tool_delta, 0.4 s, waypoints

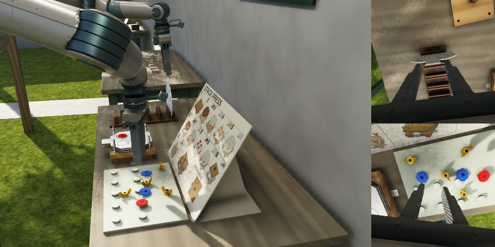R -156 503 985, 0 100 0, -14 0 -99, 40. L -90 368 1558, 8 100 2, 21 0 -98, 52. Base. Camera 596, -1 37 93, 100 2 0

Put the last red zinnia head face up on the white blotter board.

R539643530500500534500 L500501500 B500500500
